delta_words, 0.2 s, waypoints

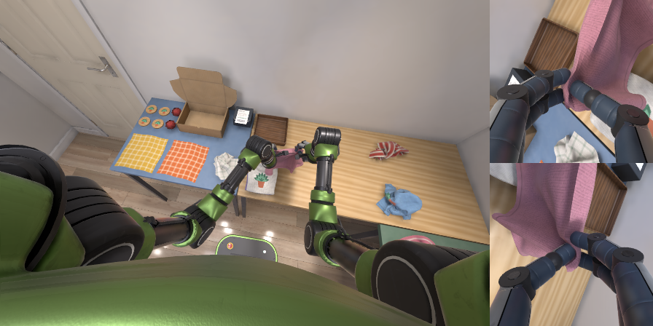R 264 771 456, -22 79 57, -27 -61 75, 0, tips 0 -4 144, 12 7 148, -12 10 145. L 138 771 453, 31 68 66, 26 61 -75, 0, tips 0 7 144, 12 -9 148, -12 -12 146. Base. Head 9 63. Camera 1024, 0 89 45, 100 0 0

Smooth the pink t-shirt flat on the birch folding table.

R left 26 away 28 cw 2t500527482i500473485m500482491 L left 26 down 1 away 35 cw 2 close 1t500472482i500527485m500522489 B500500500
